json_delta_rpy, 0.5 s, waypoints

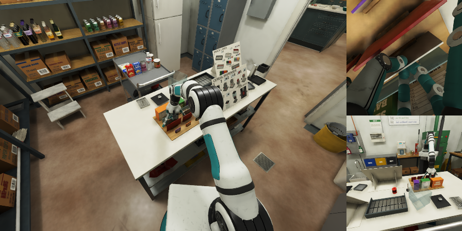R 668 243 62, -8 10 -99, 77 64 0, 0, tips 0 -6 145, 101 -33 139, 6 8 147, -6 7 147, -101 -33 139. Base. Camera 21 194 844, 65 4 -76, 7 -100 0

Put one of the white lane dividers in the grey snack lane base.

{"arm": {"position": {"x": -0.6, "y": -0.1, "z": 14.2}, "rotation": {"roll": 0.1, "pitch": 0.3, "yaw": 0.1}, "grip": 0.02, "thumb": {"thumb_x": 0.0, "thumb_y": 16.2, "thumb_z": -11.2}, "index": {"index_x": -0.3, "index_y": -0.2, "index_z": 0.5}, "middle": {"middle_x": -11.0, "middle_y": -15.1, "middle_z": -11.6}, "ring": {"ring_x": 10.8, "ring_y": -15.0, "ring_z": -11.7}, "little": {"little_x": 0.3, "little_y": -0.2, "little_z": 0.5}}}
